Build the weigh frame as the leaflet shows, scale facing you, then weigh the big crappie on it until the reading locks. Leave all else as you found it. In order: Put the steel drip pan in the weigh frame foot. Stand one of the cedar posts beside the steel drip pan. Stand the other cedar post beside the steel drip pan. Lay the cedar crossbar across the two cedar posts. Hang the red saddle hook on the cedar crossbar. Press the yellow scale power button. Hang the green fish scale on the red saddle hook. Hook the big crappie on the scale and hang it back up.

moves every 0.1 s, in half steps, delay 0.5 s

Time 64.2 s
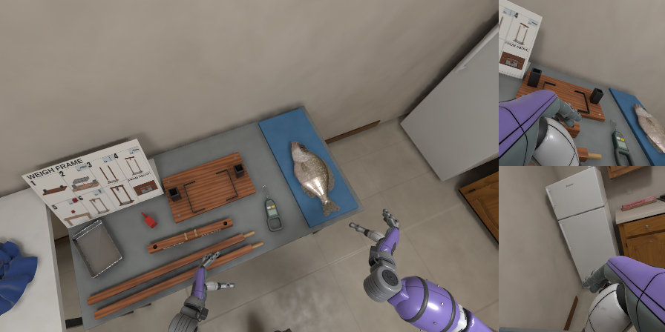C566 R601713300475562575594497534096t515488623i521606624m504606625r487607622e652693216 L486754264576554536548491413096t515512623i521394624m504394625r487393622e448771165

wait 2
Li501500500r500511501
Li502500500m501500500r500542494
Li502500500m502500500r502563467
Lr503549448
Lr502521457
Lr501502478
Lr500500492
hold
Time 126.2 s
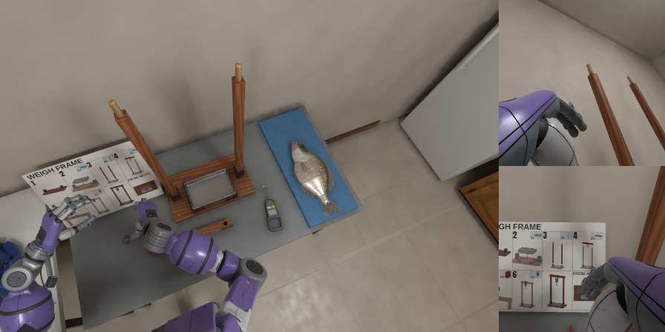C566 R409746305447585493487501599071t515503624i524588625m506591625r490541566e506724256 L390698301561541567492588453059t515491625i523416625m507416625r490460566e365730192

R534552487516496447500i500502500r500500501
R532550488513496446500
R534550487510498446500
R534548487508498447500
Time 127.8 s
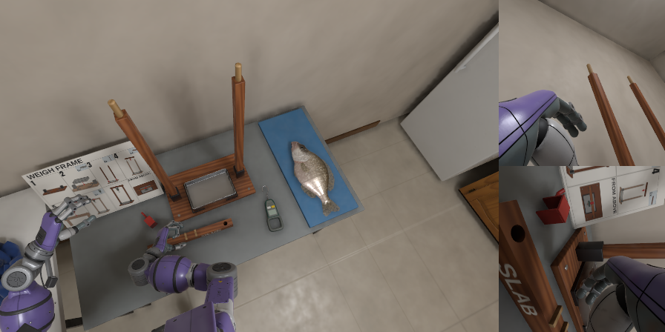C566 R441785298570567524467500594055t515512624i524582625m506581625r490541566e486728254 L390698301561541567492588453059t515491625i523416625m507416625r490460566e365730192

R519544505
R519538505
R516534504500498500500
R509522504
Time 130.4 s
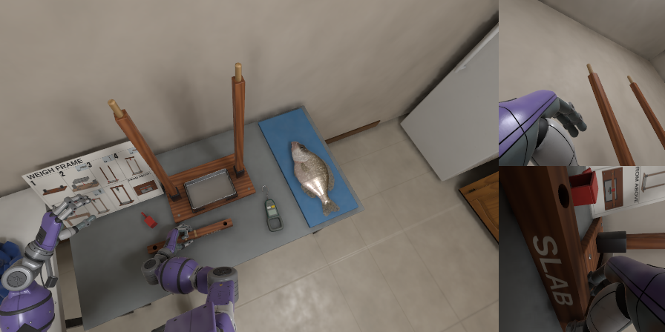C566 R447797299570567524467500594024t518531625i524570625m504570624r490541566e488730252 L389698302560542569492588454059t515491625i523416625m507416625r490460566e364730193

R591448561505480469500e576446532 L495492507
R591446561505484469500e571444526
R588442560505488472500e565444520 L502498499
R586440561504490475500e562442515
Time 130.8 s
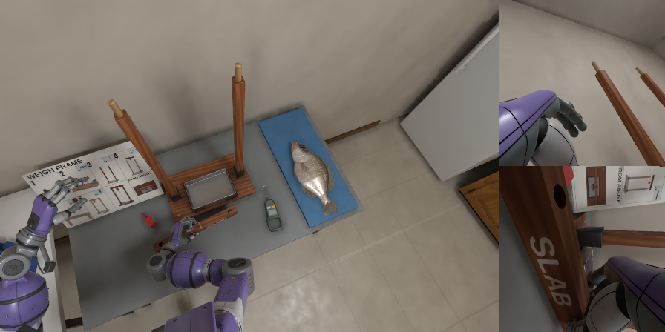C566 R456782306574558534457502590024t518531625i524570625m504570624r490541566e501724258 L386688312547544576486589457059t515491625i523416625m507416625r490460566e361726203

R584438562503492477500e556442514
R579436561504496479500e550444510
R577436562505498481500e543446507
R574430564504500484500
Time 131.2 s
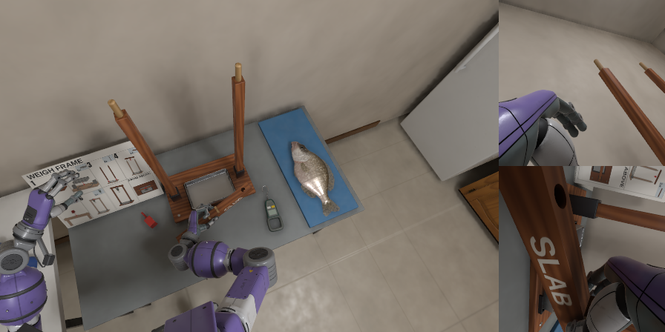C566 R475771318578541547445510583024t518531625i524570625m504570624r490541566e516714264 L384685315543544579484590459059t515491625i523416625m507416625r490460566e360724206

R573426566505502485500
R568426562506504490500
R568422562507506492500
R566418561509506495500
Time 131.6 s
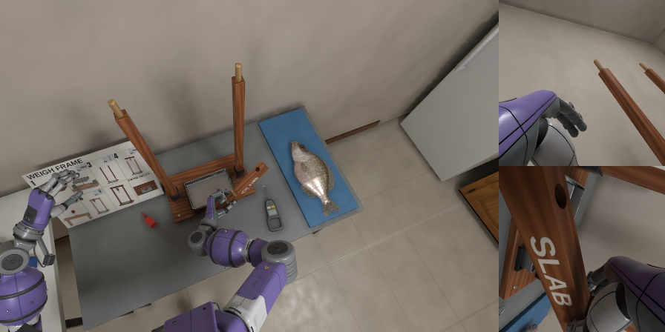C566 R492758331581526553443517580024t518531625i524570625m505570624r490541566e529702267 L385685315543544579484590459059t515491625i523416625m507416625r490460566e360725206

R563416561510506497500
R563412561511508498500
R562410559510510501500
R560406555512510505500
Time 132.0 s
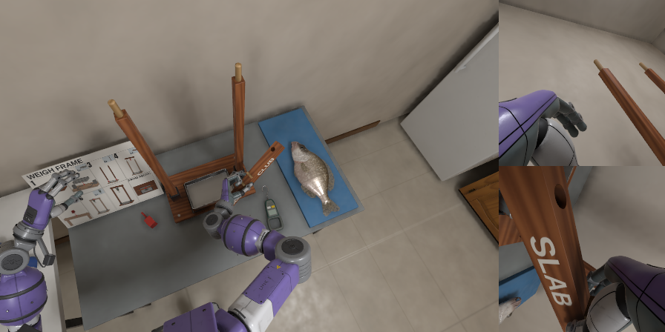C566 R506745342583517553445520581024t518532625i524570625m505570624r490541566e536691267 L385685315543544579484590459059t515491625i523416625m507416625r490460566e360724206

R555404551514508508500
R553402548515508510500e510464501
R553398548514510513500
R553396543515510514500
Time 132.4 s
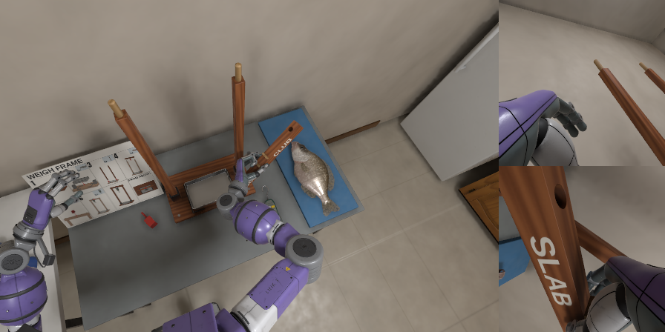C566 R519729355586511550449517584024t518531625i524570625m505570624r490541566e541683267 L385685315543544579484590459059t515491625i523416625m507416625r490460566e360724206

R548402539516508516500
R529438522511504512500
R510474510
hold
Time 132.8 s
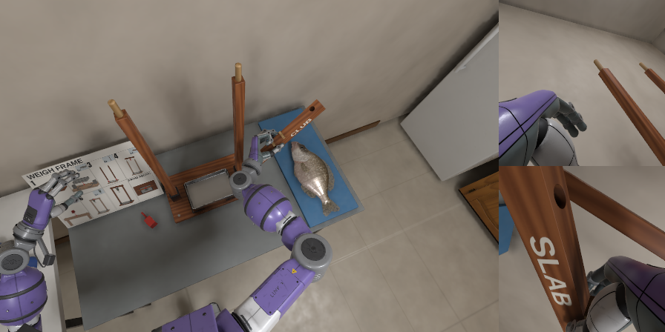C566 R533707367589510544455506589024t518531625i524570625m505570624r490541566e543676267 L385685315543544579484590459059t515491625i523416625m507416625r490460566e360724206

hold
R517456513508504509500
R536412526515508519500
R546384531522508526500
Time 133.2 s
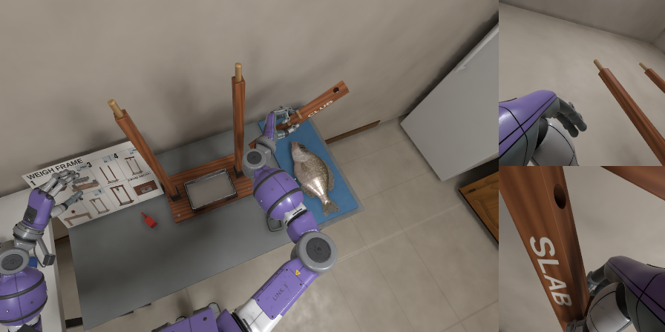C566 R542689375590516540461493592024t518531625i524570625m505570624r490541566e543671268 L385685315543544579484590459059t515491625i523416625m507416625r490460566e360724206

R538386529521506529500
R532380528524504534500
R524376525525504539500e478470526
R511378524526502541500
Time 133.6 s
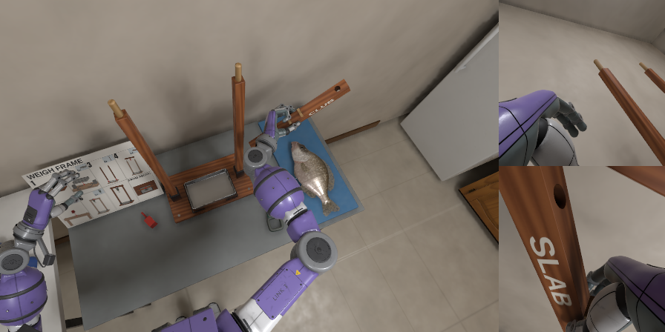C566 R543686376590517540462491592024t519531625i525570625m505570624r490541566e543671268 L385685315543544579484590459059t515491625i523416625m507416625r490460566e360724206

R498382520524498542500
R476386518521494541500
R457390518517492541500
R435400515511490535500
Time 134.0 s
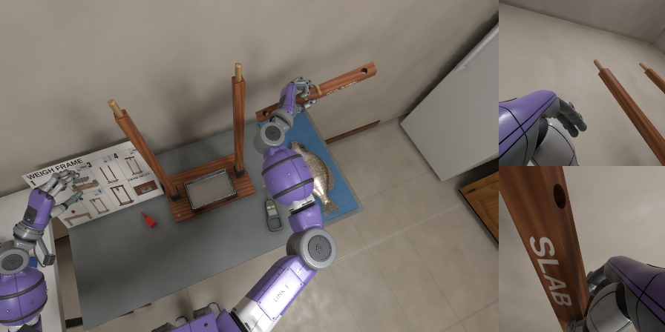C566 R551663382587530538471470591024t519531625i524570625m505570624r490541566e541667272 L385685315543544579484590459059t515491625i523416625m507416625r490460566e360724206

R420406509506488531500
R407418503501486522500
R401426497498486517500
R396436491494486510500e449450516
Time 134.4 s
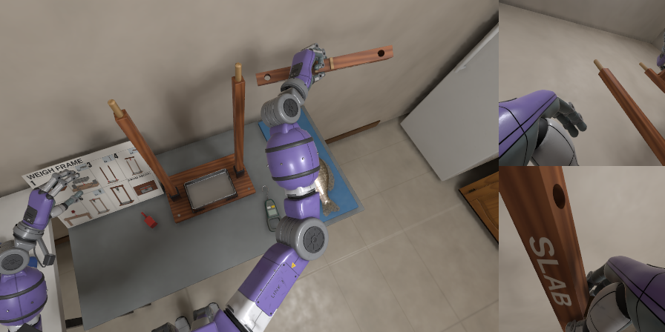C566 R551640387576548545483448584024t519531625i524570625m505570624r490541566e534660279 L385685315543544579484590459059t515491625i523416625m507416625r490460566e360724206

R394442485491486505500
R390450478489484502500
R389458472486486499500
R389466465483486494500
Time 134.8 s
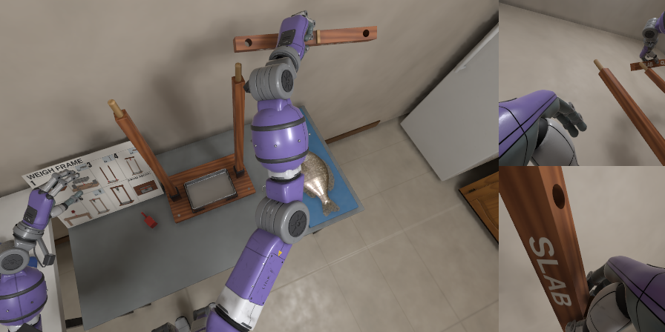C566 R535621389559561553489441580024t518531625i524570625m505570624r490541566e521651286 L384685315543544579484590459059t515491625i523416625m507416625r490460566e360724206

R386472459480488489500
R390482453478488485500
R391490447474490483500
R393500439472492479500
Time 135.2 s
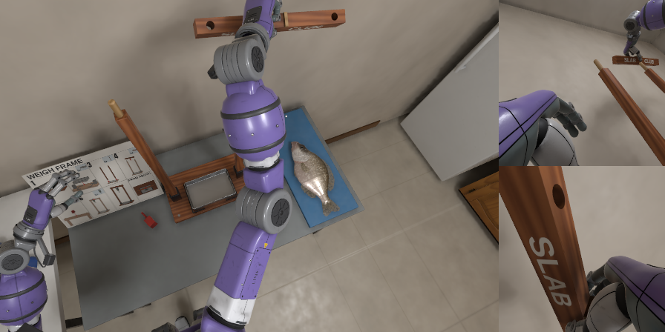C566 R513609387550567555483445582024t518531625i524570625m505570624r490541566e511641289 L385685315543544579484590459059t515491625i523416625m507416625r490460566e360725206

R399510434470494476500
R407522431468494472500
R415530433468496472500e448482493
R437540447474500478500
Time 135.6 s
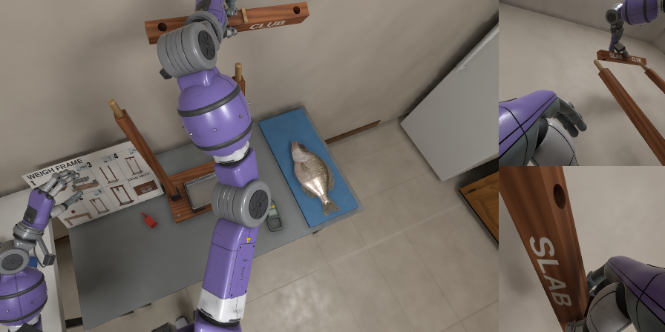C566 R490604379550571550473458587024t518531625i524570625m505570624r490541566e499634290 L385685315543544579484590459059t515491625i523416625m507416625r490460566e360725206

R460542463482500485500
R482534480
R496514493496500498500
hold
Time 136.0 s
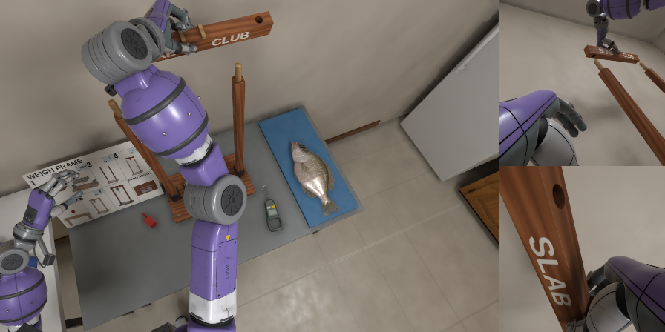C566 R472605367558571540464479591024t519531625i524570625m505570624r490541566e486629290 L384685315543544579484590459059t515491625i523416625m507416625r490460566e360725206

R500498500
R498500501498500501500
R501504502496502500500
R503510501493504500500
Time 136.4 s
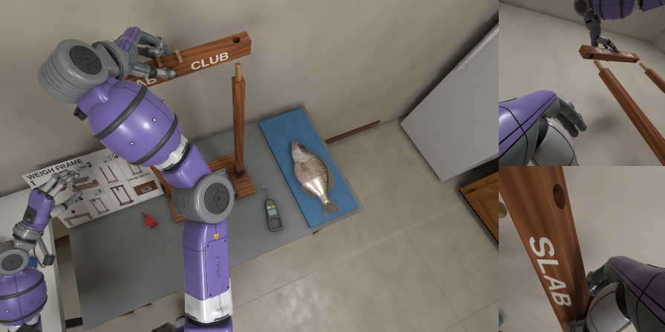C566 R461614357568567529461499592024t519531625i524570625m505570624r490541566e482630290 L384685315543544579484590459059t515491625i523416625m507416625r490460566e360725206

R503514501493504500500
R501516502495502499500
R500518500497502499500
R502520499
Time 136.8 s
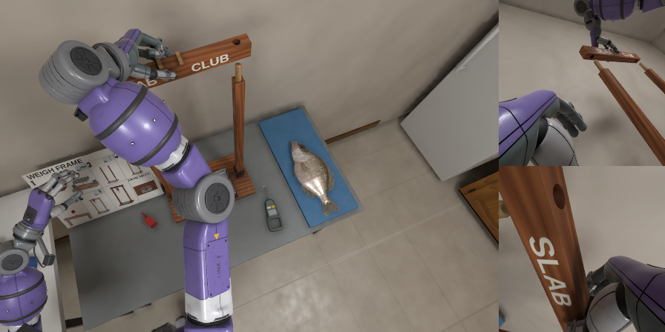C566 R461614356568567528461500592024t519531625i524570625m505570624r490541566e482630290 L384685315543544579484590459059t515491625i523416625m507416625r490460566e360725206

R502526499
R500532500
R500542500
R500548500
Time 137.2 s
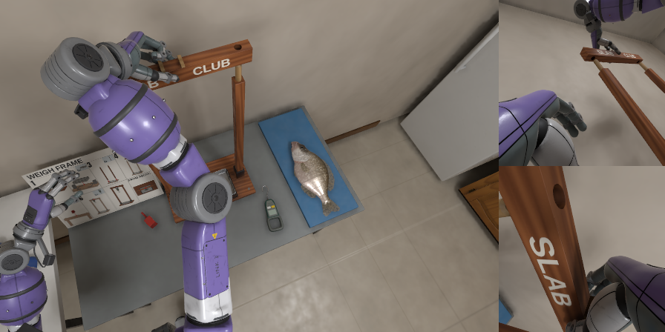C566 R461617357569568524463505593024t519531625i524570625m505570624r490541566e480630290 L384685315543544579484590459059t515491625i523416625m507416625r490460566e360725206

R500548500
R500540500
R500522500
R499508498498500501500
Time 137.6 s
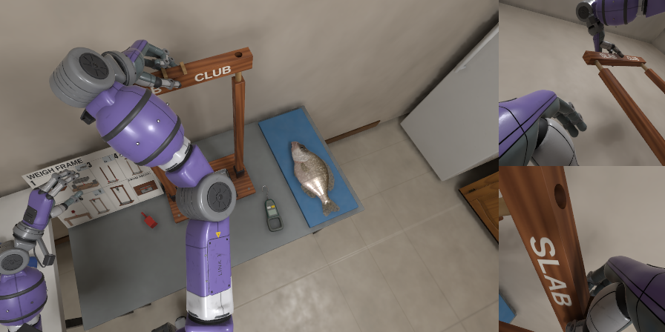C566 R461622356569568523464505593024t519531625i524570625m505570624r490541566e483635292 L385685315543544579484590459059t515491625i523416625m507416625r490460566e360725206

hold
hold
Rt501527490i499487497m500488496
R501500502t500510498i500496499m500496499
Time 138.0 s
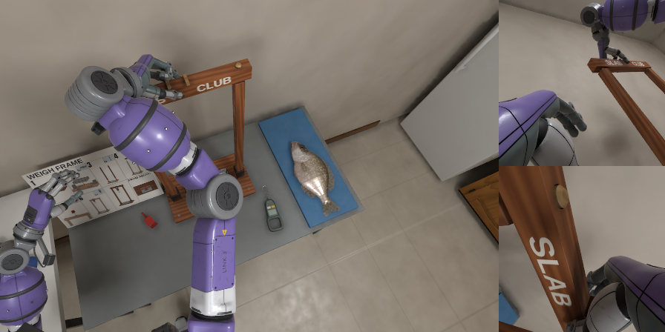C566 R461630357569568523464505593024t519531625i524570625m505570624r490541566e486642294 L385685315543544579484590459059t515491625i523416625m507416625r490460566e360725206

R498498501t500499500i500501500m500501500
R497492499t500499500
R491474496t500499500i500502500m500502500
R483452494t500499500i500502500m500502500
R475444493504496502500t500494499i500505500m500506500
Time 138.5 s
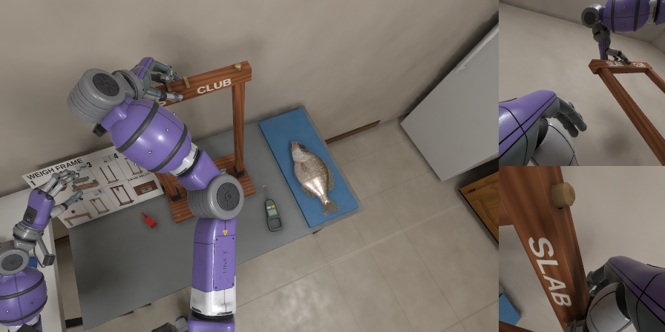C566 R461632356569569523464505593024t518531625i524570625m504570624r490541566e486642294 L384685315543544579484590459059t515491625i523416625m507416625r490460566e360725206

R470448496507488505500t498485499i499510500m501511501
R473460502516474512500t498482499i499514500m501516501
R478474501523464519500t498486499m501512500
R480482498524458525500i500504500m501505500e556536509
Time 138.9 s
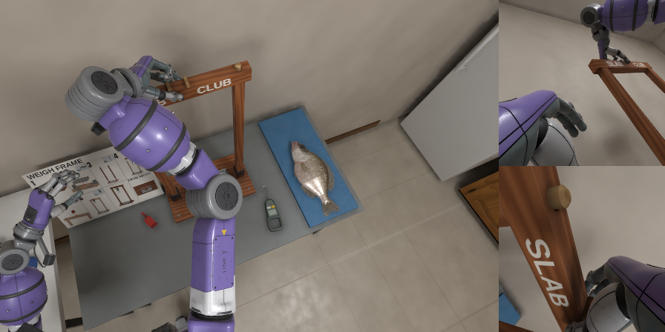C566 R461630356569569523464506593029t518528626i525572625m504572624r490541566e485641294 L385685315543544579484590459059t515491625i523416625m507416625r490460566e360725206

R476486495520456527500t499498500i500499500m501499500e555538507
R473486490519454528500i500497500m501496500
R469490486514454531500m500496500
R467488475508456534500
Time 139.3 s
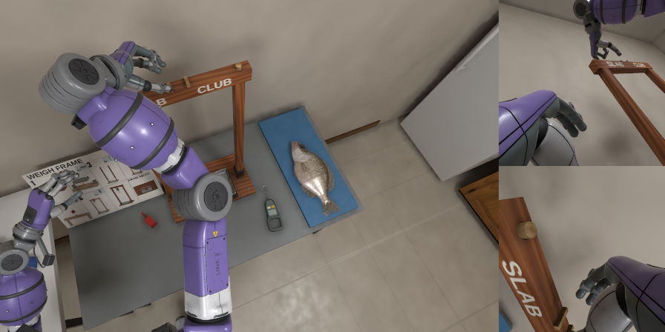C566 R454620356564570532456499590053t517516625i524583626m505584625r490541566e481635292 L384685315543544579484590459059t515491625i523416625m507416625r490460566e360725206

R465490467502458536500m500499500
R461492456494460538500
R456494444485462539500
R448494431474466536500
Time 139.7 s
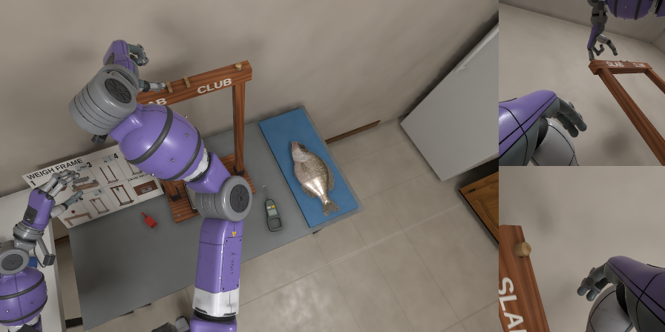C566 R449617356537572559433476571063t515509625i524586625m506587625r490541566e492643294 L385686315543544579484590459059t515491625i523416625m507416625r490460566e360725206

R443494417464470530500
R439492406459476521500
R438492397455480514500
R443492397457486509500
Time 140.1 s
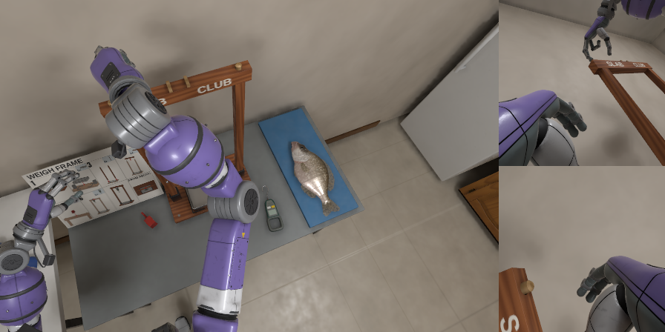C566 R440615350498575566424456548061t515509625i524585625m506585625r490541566e496651295 L385685315543544579484590459059t515491625i523416625m507416625r490460566e360724206

R450492406458492503500e474460494
R455492418462496501500e495452491
R463494431465500499500e504454491
R477498460477500500500e501474495
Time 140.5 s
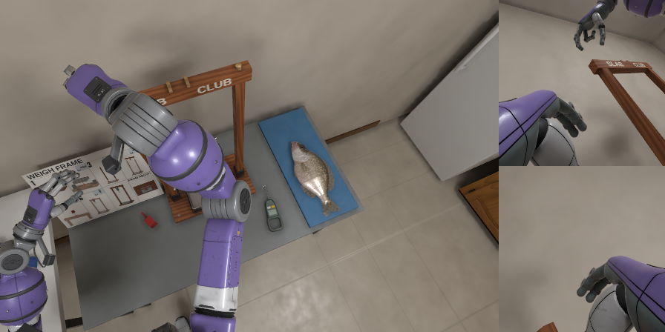C566 R427614333469584545425449542061t515509625i524585625m506585625r490541566e491652296 L385685315543544579484590459059t515491625i523416625m507416625r490460566e360724206

hold
hold
R501500502
hold
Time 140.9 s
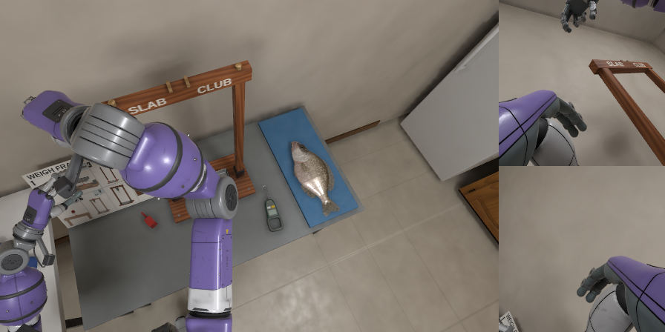C566 R416612312463591517424460550061t515509625i524585625m506585625r490541566e485645295 L384685315543544579484590459059t515491625i523416625m507416625r490460566e360724206

hold
R498506504 L498508501
R496524509497500499500e492522514 L499526503497500499500e487516498
R495544512e486542527 L499546503e477532497
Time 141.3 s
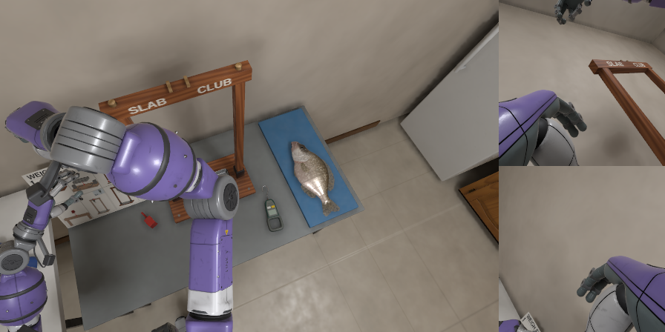C566 R413612307464593508424465554061t515509625i524585625m506585625r490541566e485642294 L384685315543544579484590459059t515491625i523416625m507416625r490460566e360724205

R495560512496500498500e483560535 L499560503496500498500e470548496
R498552501e487556533 L498554501e470548496
R501548497e488554528 L500550500e473548497
R501542495e488548523 L501542497e478546501
R502538496e490542519 L502536499e479546503
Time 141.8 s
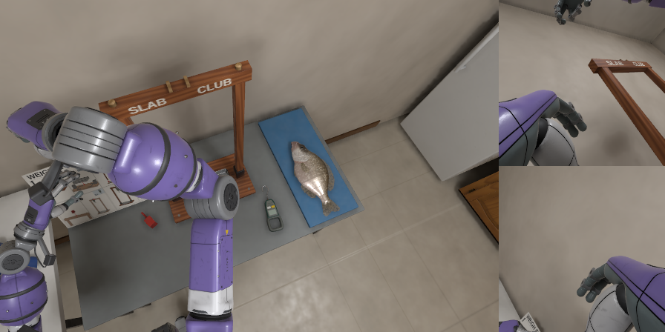C566 R413613307463593508424465554061t515509625i524585625m506585625r490541566e485643295 L384687315543544579484589458059t515491625i523416625m507416625r490460566e360725205

R502540496e491542517 L500540500e479544503
R501538495501500502500e492540514 L500536500501500502500e479542503
R501534495e491538512 L499534498501500502500e479542503
R501532495e493536511 L501532497503500501500e479540503
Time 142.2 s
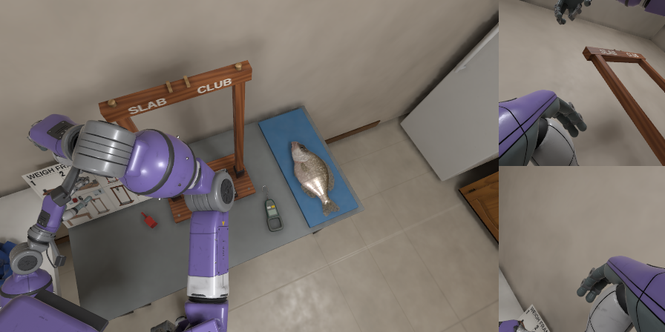C566 R412626309464593506423467555061t515509625i524585625m506585625r490541566e482656301 L384700316543546578485589456059t515491625i523416625m507416625r490460566e354735204

R501536495e493538511 L502536499e476538502
R501532495503500501500e493534508 L500530500e472534504
R501520495e493522504 L500516500503500501500e474526508
R501504495 L502504499e480508505
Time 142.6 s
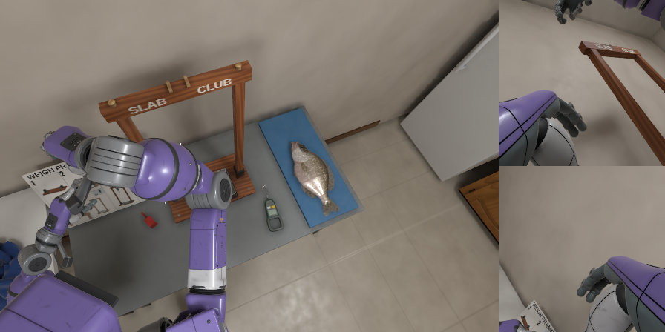C566 R413635308464593507423467555061t515509625i524585625m506585625r490541566e480665305 L384708316543546578484589457059t515491625i523416625m507416625r490460566e350744205

L502498499
hold
hold
hold
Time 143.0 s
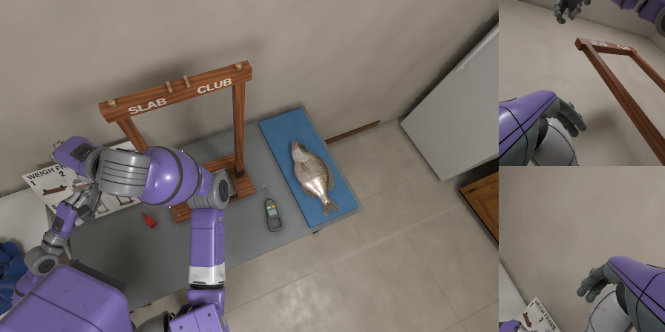C566 R413641307463593507424465555061t515509625i524585625m506585625r490541566e478672307 L384715315543545579484589458059t515491625i523416625m507416625r490460566e345752205

L508524498497508515500t500502500i500497500m500497500
L514546496496516533500
L516560495497520543500
L519566496498522548500e465464507
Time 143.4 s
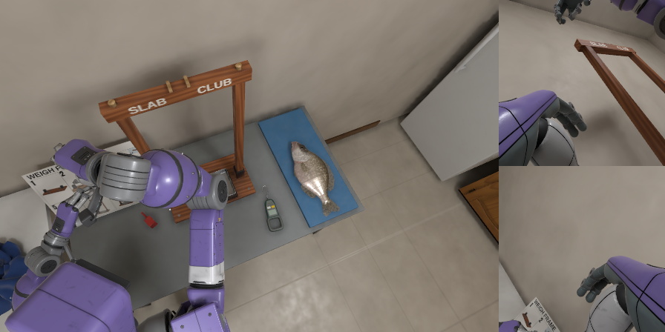C566 R413641306463593508424465554061t515509625i524585625m506585625r490541566e478672307 L384715315542544579484590459059t515491625i523416625m507416625r490460566e342753206

L522568494501526550500e482478513
L522568494503528549500
L519568493506532547500
L519570493507536544500
